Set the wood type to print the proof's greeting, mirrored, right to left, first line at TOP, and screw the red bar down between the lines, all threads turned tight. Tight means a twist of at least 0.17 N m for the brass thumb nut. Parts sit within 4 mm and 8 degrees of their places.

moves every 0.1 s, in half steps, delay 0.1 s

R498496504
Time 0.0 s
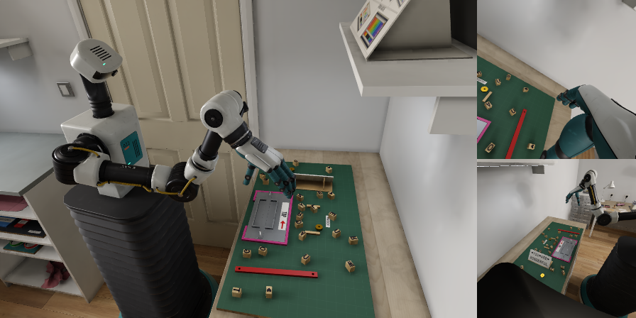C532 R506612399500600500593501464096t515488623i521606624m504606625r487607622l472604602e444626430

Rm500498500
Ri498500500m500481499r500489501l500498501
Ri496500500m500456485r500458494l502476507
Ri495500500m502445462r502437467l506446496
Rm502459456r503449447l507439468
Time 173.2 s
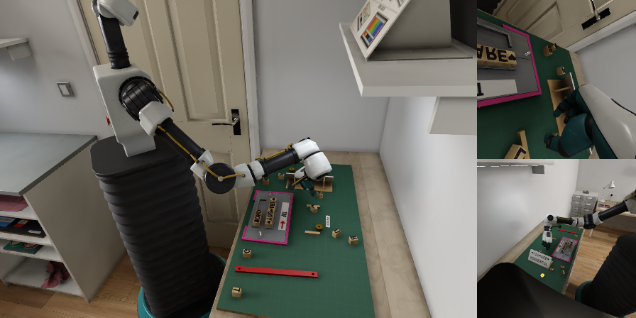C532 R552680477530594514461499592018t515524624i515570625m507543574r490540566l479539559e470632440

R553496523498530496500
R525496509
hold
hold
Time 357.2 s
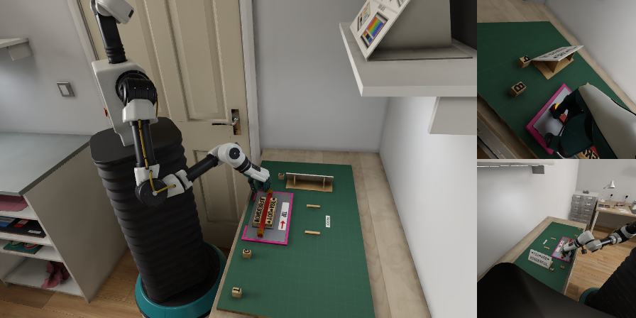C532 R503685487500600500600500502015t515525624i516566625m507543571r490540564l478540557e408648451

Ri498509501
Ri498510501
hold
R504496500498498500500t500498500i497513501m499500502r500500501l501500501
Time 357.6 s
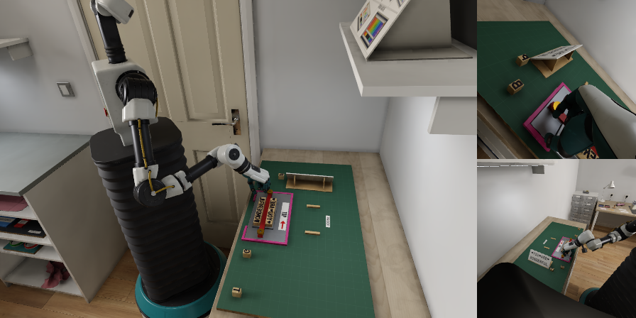C532 R503685486500600500600500502016t515525624i516567625m507544571r490540564l478540557e408646447

R502490500498494500500i497514501m499500503r500500502
R506482500500486500500i497514501l500500501
R518478501500476500500i497514501l500500501
R534484502500464500500i498512501m500500501
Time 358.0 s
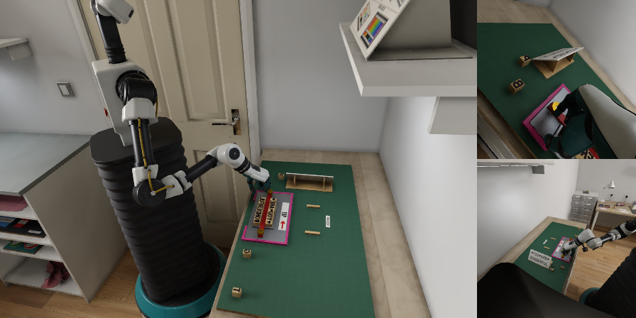C532 R503683485500600500600500508020t515523624i515572625m506543573r490540565l479540558e409645444

R546492505500454500500i500502500
R547498507500448500500i501492500
R536502506500446500500i501490499
R520506503500450500500
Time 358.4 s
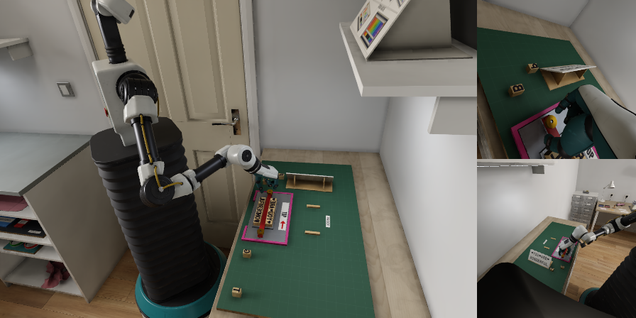C532 R511682486499600500592501538022t515523624i514577626m506543574r490540566l479540559e419637436

R508508502500460498500
R502512502500474498500i500498500
R498514502500488500500
R498510504
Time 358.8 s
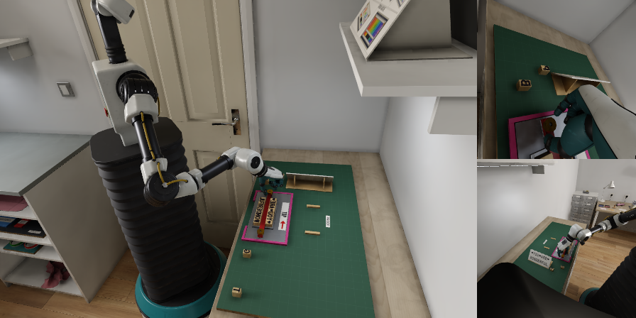C532 R513684486500600499581500559020t515523624i515572625m506543574r490540566l479540559e424632432

hold
R500500502
hold
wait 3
R500498500
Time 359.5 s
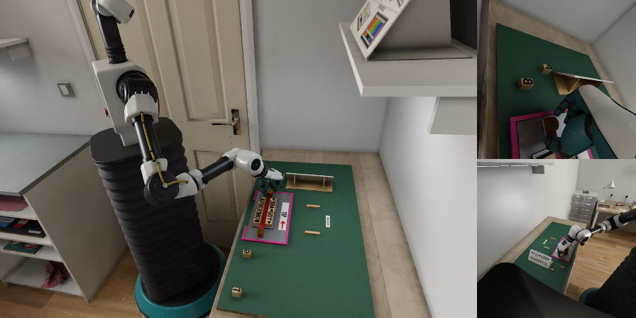C532 R513686486500600500580500560020t515523624i515572625m506543574r490540566l479540559e424633433

hold
hold
hold
Rt500505500i500494500
R496496504t501511500i501488500
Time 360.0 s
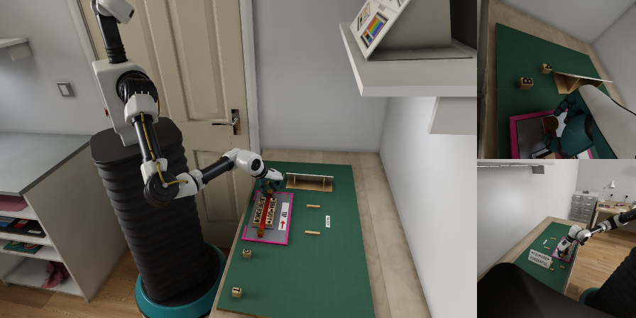C532 R513686486500600500580500560020t515523624i515572625m506543574r490540566l479540559e424633432

R496496506t500511500i501488500
R496496506t500502499i500497499
Rt500511496i502487495m500500498r500500498l500500499
Rt502524490i504475489m500500497r500500497l500500497
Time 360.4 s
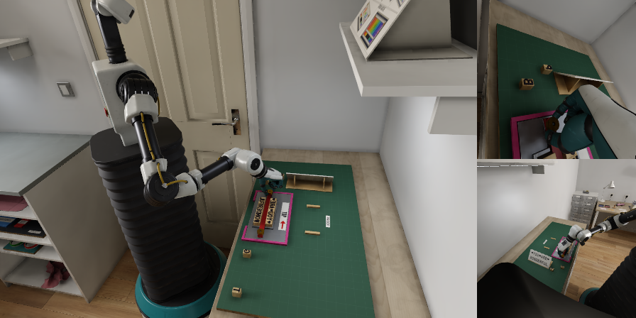C532 R513686486500600500580500559010t515529624i515565626m506543574r490540566l479540559e424633433

Rt502522492i504477491l501500497
Rt502523491i505476490m500500497r500500497
R498496502500502500500t501515495i503483494m500500497r500500497l501501498
R498496504500518500500t500511496i501486495m500500497l500500498
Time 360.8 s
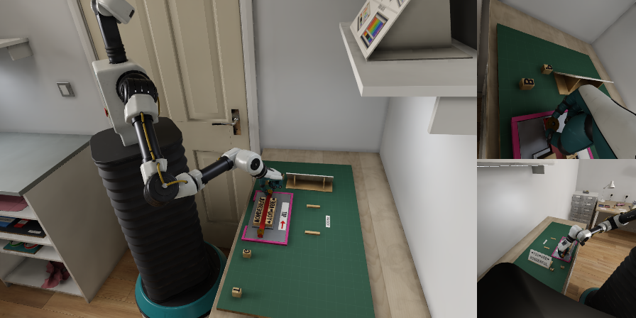C532 R513686486500600500580500559007t516531623i519564625m506544570r490540562l479540556e424634433

R498496504500534500500t500515495i499482493m500500497r500500497l500500498
R498496504500544500500t500514495i501484494m500500497l500500498
R500496502500546498500t502511497i501488496m500500497r500501497l500501498
R500496502500546498500t504511497m500500497l500501498
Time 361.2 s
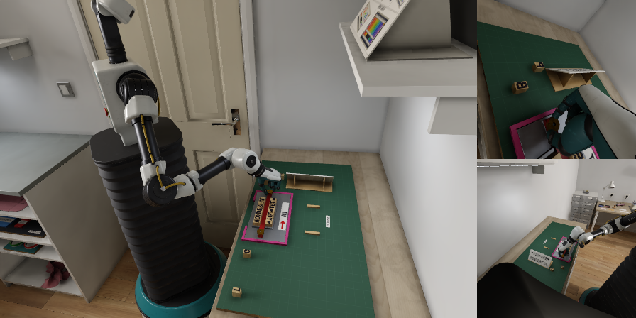C532 R512686487499600500591500540008t513531623i516563625m506544567r490540559l479540553e421638437

R500496500498548500500t506515496i502485495m500500497
R500496500498548500500t507519494i502482493m500501498r499501499l500501499
R498496502498546500500t508522492i503479491l500501499
R498496502500544500500t508526490i503476489m500501499r499501499
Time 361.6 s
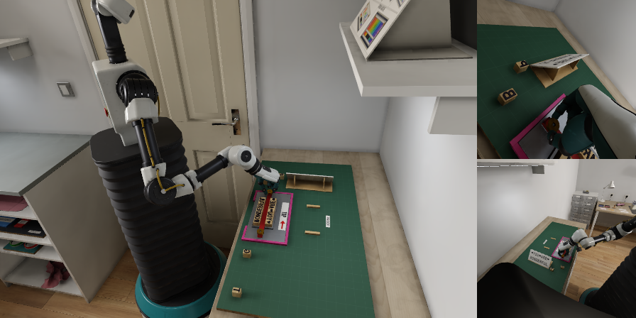C532 R513686486500600500599500510008t512530623i516563625m506544563r490541557l478541552e417646447

R498496500500540500500t510529488i504473488r500501499
R500496500500538500500t511530487i504472487
R498496500498538500500t512531486i505473487
R498496500498538500500r500501500
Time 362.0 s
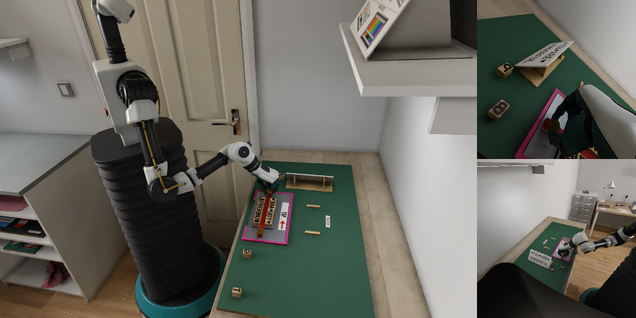C532 R513686487500600500599500484008t510531623i516562624m506545563r490542556l478542551e415651458

R498496500498536500500
R498496500500528500500
R498498502500498500500t515531486
hold
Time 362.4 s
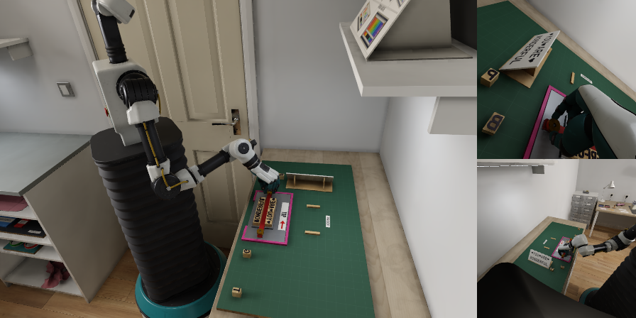C532 R513686487500600500594500465007t508531623i517562624m506545563r490543556l478542551e416654466

R498496500
Rt516531486
hold
Rt514527489i503477490
